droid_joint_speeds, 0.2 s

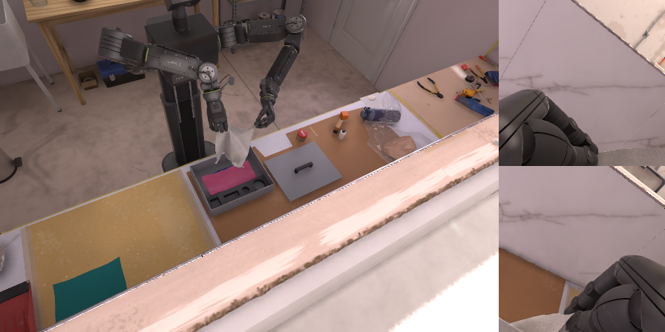R joints 140 21 -125 100 94 -62 93, 553 -59 430, 7 11 -99, 96 -27 3, 0, tips 13 37 105, 20 43 106, 4 41 106, -11 38 102, -23 40 92. L joints 119 58 -138 125 146 28 34, 531 106 354, 25 -94 -21, -97 -26 0, 0, tips 12 -36 105, 17 -42 105, 4 -40 107, -10 -38 102, -23 -40 92. Torso joints 837. Base. Camera 1190 -386 1248, -46 33 -83, 50 86 7

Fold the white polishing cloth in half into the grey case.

[-0.04, 0.08, -0.03, 0.05, -0.06, 0.09, -0.14, 1.00, 0.000, 0.000, 0.000, 0.000, 0.000, 0.000, 0.000, 0.000, 0.000, 0.000, 0.000, 0.000, 0.000, 0.000, 0.000, -0.79, 0.21, 1.00, -0.45, -1.08, -0.97, 0.67, 1.00, 0.000, 0.000, 0.000, 0.000, 0.000, 0.000, 0.000, 0.000, 0.000, 0.000, 0.000, 0.000, 0.000, 0.000, 0.000, 0.002, 0.000, 0.000, 0.00]
